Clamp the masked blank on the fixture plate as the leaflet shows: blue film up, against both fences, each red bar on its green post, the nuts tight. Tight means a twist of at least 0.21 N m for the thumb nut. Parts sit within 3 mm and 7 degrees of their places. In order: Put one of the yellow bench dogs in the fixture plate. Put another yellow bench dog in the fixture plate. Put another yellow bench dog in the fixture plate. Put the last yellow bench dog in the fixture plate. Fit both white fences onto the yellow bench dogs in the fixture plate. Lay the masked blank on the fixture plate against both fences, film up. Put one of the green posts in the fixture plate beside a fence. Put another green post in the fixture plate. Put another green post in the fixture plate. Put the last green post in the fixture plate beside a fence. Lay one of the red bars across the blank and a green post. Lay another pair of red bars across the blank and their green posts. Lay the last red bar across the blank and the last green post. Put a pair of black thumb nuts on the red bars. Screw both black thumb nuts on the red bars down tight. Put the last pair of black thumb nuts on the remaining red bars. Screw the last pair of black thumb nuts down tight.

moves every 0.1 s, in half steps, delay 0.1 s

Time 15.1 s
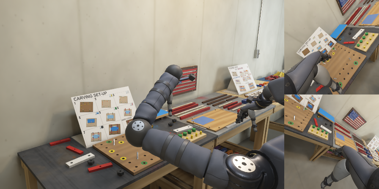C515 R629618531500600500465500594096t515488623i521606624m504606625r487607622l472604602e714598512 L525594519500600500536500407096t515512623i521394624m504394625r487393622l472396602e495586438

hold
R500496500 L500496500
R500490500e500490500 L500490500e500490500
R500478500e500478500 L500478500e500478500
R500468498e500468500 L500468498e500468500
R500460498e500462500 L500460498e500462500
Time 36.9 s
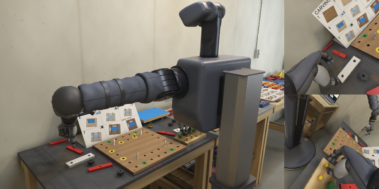C515 R564647569500600500431500427022t515528624i524565625m506565625r490540566l479539559e652570592 L414633515500600500544500410051t515486624i524420625m506420625r490460566l478461559e443554421

hold
hold
R500508500
R500518500
R500522500
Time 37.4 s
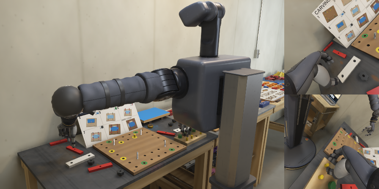C515 R564648569500600500432500426022t515528624i524565625m506565625r490540566l479539559e652571592 L414633515500600500544500410051t515486624i524420625m506420625r490460566l478461559e443554421

R500520500t500504500i500496500m500496500
R500516500t500505500i500495500m500495500
R500510500i500495500m500495500
Rt500504500i500495500m500495500
Rt500504500i500495500m500495500
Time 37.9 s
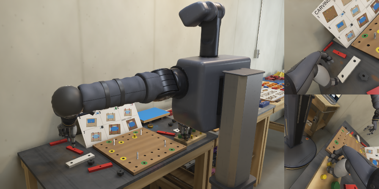C515 R564653569500600500432500426013t515533624i524560625m506560625r490540566l479539559e651573592 L414633515500600500544500410051t515486624i524420625m506420625r490460566l478461559e443554421

Rt500504500i500495500m500495500
Rt500504500i500494500m500494500
Rt500501499i499499499m500499499
Rt501506498i499498499m500497498r500500499l500501499
Rt501508497i499498498r500500497l501500497
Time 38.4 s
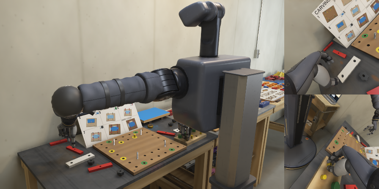C515 R564653569500600500432500426005t515535625i525555626m507555626r490540566l479539559e650573592 L414633515500600500544500410051t515486624i524420625m506420625r490460566l478461559e443554421

Rt501508498i499496499l501501497
Rm499496498r500500497
Rr500500497l500500498
Rl500500498
R500494500t500505499m500497499r500500497l500500498
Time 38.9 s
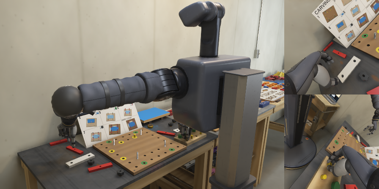C515 R564653569500600500432500426004t515536624i524555626m506555625r490540562l479540556e651573592 L414633515500600500544500410051t515486624i524420625m506420625r490460566l478461559e443554421

R500486500t500504499i499497499m500498499r500501498l500501498
R500478500l500501499
R500474500e502486502
R498466498l500500501e500482504
R492460494
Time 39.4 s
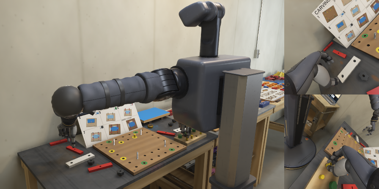C515 R564648569500600500432500426005t515536624i523555626m506556625r490541559l478541553e651571592 L414633515500600500544500410051t515486624i524420625m506420625r490460566l478461559e443554421

R469460482
R444462471
R422470458
R409482451
R405490447e393528531
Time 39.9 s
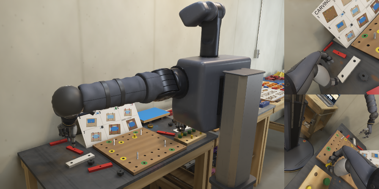C515 R553639563500600500432500426005t515536624i523555626m506556625r490541559l478540554e642572597 L414633515500600500544500410051t515486624i524420625m506420625r490460566l478461559e443554421

R405494447
R405498447500500500500t500506498
R405500447t500507498m500497499r500501499l501500499
R403498447i500496499
R405498447i500496498l500501499
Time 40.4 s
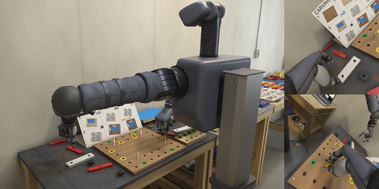C515 R527637548501600500432501426004t515536624i523555626m506556625r490542559l478540554e612580602 L414633515500600500544500410051t515486624i524420625m506420625r490460566l478461559e442553421

R405500447r500500499l500501499e391514482
R405500449e393508475
R405500449
R405504447
R405508447
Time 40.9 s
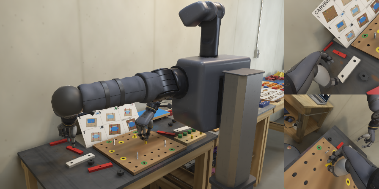C515 R500637534501600500432501426004t514537624i524554625m506556626r490542558l479541552e581584596 L414633515500600500544500410051t515486624i524420625m506420625r490460566l478461559e442553421

R409516449
R422526456
R436534465
R461538480
R486536493
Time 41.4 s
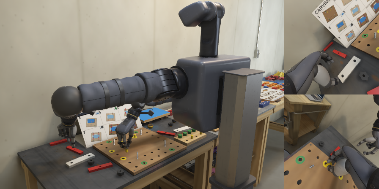C515 R477643521501600500432501426004t514537624i524554625m506556626r490542558l479541552e559588581 L414633515500600500544500410051t515486624i524420625m506420625r490460566l478461559e443553421

R498524500
R500510502
hold
hold
R500502498502500500500
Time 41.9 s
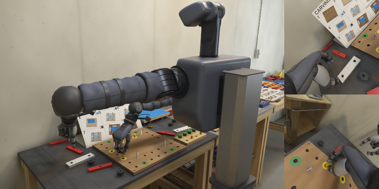C515 R475648520500600500432500426004t514537624i524554625m506556626r490542558l479541552e558591578 L414633515500600500544500410051t515486624i524420625m506420625r490460566l478461559e443553421

R500504498506500500500
R500506498e497510490
R500508498e503520488
R500512500
R500516500
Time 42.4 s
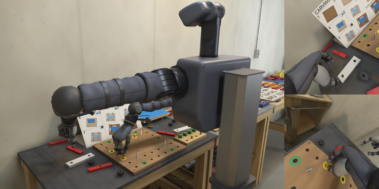C515 R475649519500600503432503426004t514537624i524554625m506556626r490542558l479541552e558593576 L414633515500600500544500410051t515486624i524420625m506420625r490460566l478461559e443553421

R500518500
R502516500
R502508500
hold
hold
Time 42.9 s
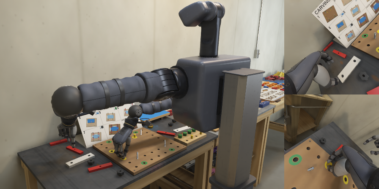C515 R475653519500600503432502426004t514537624i524554625m506556626r490542558l479541552e558595575 L414633515500600500544500410051t515486624i524420625m506420625r490460566l478461559e443553421

Rt500503499i499499500m500498499
Rt500499500i500499500m500499500
Rt500498500i500501500m500502500
Rt500497500i500503500m500503500
Rt500497500i500505500m500505500
R500500500t500494500i500508500m500507500r500500502l500500502
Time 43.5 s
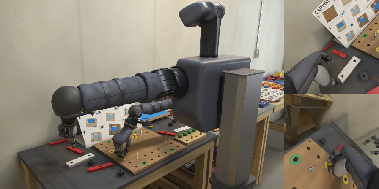C515 R475653519500600503432503426008t514534624i524556625m506557626r490542558l479541552e558595575 L414633515500600500544500410051t515486624i524420625m506420625r490460566l478461559e443553421

Rt501496500r500499504l500500503
Rl500498505
Rr500500503
Rr500500503l500500502
Rl500500502
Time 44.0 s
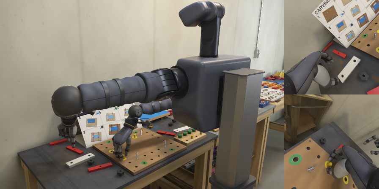C515 R475653519500600503432503426020t515529624i524564625m506564626r490541562l478540557e558595575 L414633515500600500544500410051t515486624i524420625m506420625r490460566l478461559e443553421

R500498500r500500502
R500486500r500500502
R500470500
R512458507500502500500r500499501
R529450517500504500500
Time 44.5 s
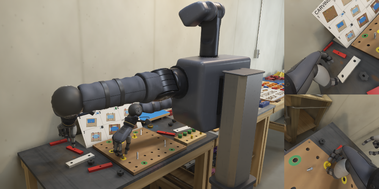C515 R475650519500600503432502426020t515529624i524564625m506564626r490541565l478540559e558593576 L414633515500600500544500410051t515486624i524420625m506420625r490460566l478461559e443553421

R554456531500508500500i499501500
R578472546498510500500
R593486555498510498500
R597496555498510498500
R597500555500512500500e605492547
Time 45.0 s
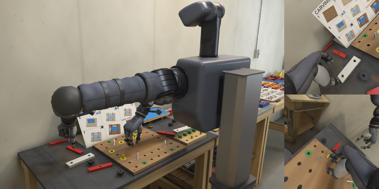C515 R491641529500600502427502432021t515529624i523565625m506564626r490540566l478540559e574591589 L414633515500600500544500410051t515486624i524420625m506420625r490460566l478461559e443553421

R595502555500512500500
R595500555500510498500
R597500553498510498500
R597500555498512498500
R595502555500512498500
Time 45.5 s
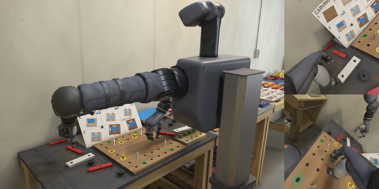C515 R517640544500600502420501440021t515529624i523565625m506564626r490540566l478540559e604588599 L414633515500600500544500410051t515486624i524420625m506420625r490460566l478461559e443553421

R595500553500510500500
R595500553498510500500
R595500555498510500500
R595502557500512498500
R595502555500512498500
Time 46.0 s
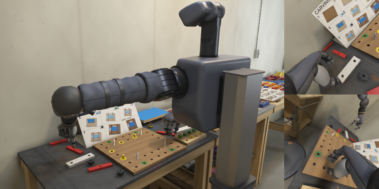C515 R544640559500600501414500449021t515529624i523565625m506564626r490540566l478540559e638579597 L414633515500600500544500410051t515486624i524420625m506420625r490460566l478461559e443553421

R595504553498510500500
R589508552500510500500
R576516546500510500500
R558524535500508500500
R533530520500506498500
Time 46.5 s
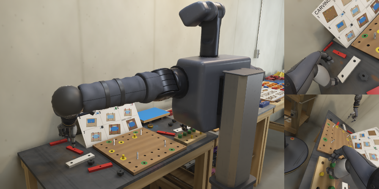C515 R568642573500600500409500458021t515529624i523565625m506564626r490540566l478540559e662565585 L414633515500600500544500410051t515486624i524420625m506420625r490460566l478461559e443553421

R514526509
R504514504
hold
hold
hold
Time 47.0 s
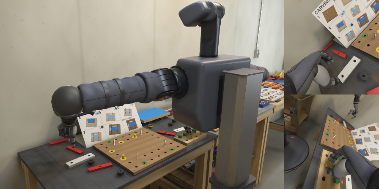C515 R573647577500600500408500460021t515529624i523565625m506564626r490540566l478540559e664564584 L414633515500600500544500410051t515486624i524420625m506420625r490460566l478461559e443553421

R500508500
R500518500
R500522500
R500522500t500504500i500496500m500495500
R500516498t500505500m500494500
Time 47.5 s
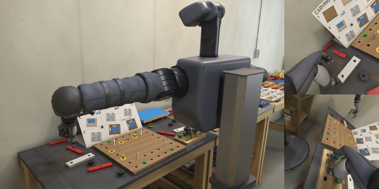C515 R573650576501600500408501460021t515529624i523565625m506564626r490540566l478540559e664566584 L414633515500600500544500410051t515486624i524420625m506420625r490460566l478461559e442553421

R500510500i500495500m500494500
Rt500504500i500495500m500494499
Rt500504500i500495500m500494499
Rt500504500i500495500m500495500
Rt500501500i500498500m501500500
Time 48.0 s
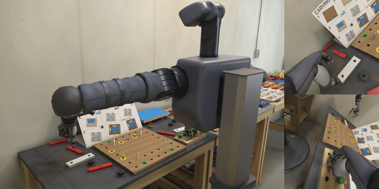C515 R573653576501600500408501460007t515535624i523558626m506555625r490540566l478540559e663567584 L414633515500600500544500410051t515486624i524420625m506420625r490460566l478461559e443553421

Rt500505498i500498499m500499499r500500499l501500500
Rt501508497i499497498m500498498r500500497l501500498
hold
Ri499495498m500496498r500500497l501500497
Ri499495499r500500497
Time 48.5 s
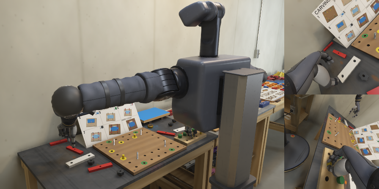C515 R573653576500600500408501460004t515537624i524557625m506555625r490540564l479540558e663567584 L414633515500600500544500410051t515486624i524420625m506420625r490460566l478461559e443553421

Rl500500498
Rm499497499r500500497l500500498
R500494500
R500486500r499501498l500501498
R500478500t500506499
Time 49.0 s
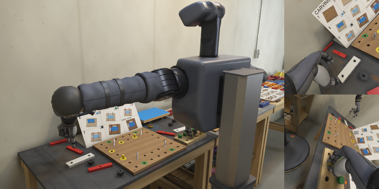C515 R573652576500600500408501460004t515537624i524557626m506554625r491540560l479540554e663567584 L414633515500600500544500410051t515486624i524420625m506420625r490460566l478461559e443553421

R500474500t500505499i499496499m500499500r499502499
R496468498r500501500
R486464499498502500500l500500501
R460466496498504500500r500500501e479498521
R431474491500504500500e456518536
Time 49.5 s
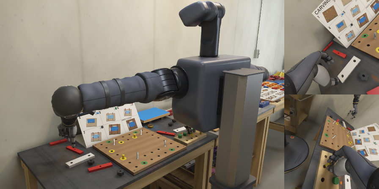C515 R571645576500600500408500461004t515536624i524557626m506554625r490541559l478541553e664564584 L414633515500600500544500410051t515486624i524420625m506420625r490460566l478461559e442553421

R407484491500504500500
R397492487500506500500
R391496488500506500500
R391498488500506502500m500498499
R391500488502506502500t501506498i499495498
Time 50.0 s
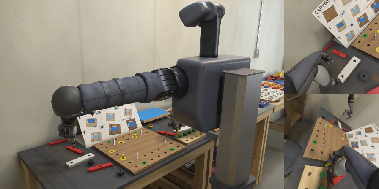C515 R550641574501600500406500465004t515536624i524557626m506554625r490541559l478541554e645574595 L414633515500600500544500410051t515486624i524420625m506420625r490460566l478461559e443553421

R393500487502506500500t501507498m500497499r500501499l501500499
R393500487500506500500e393528518
R391498488500506502500r500501498
R391498488502506502500l500500499
R393500487502506502500
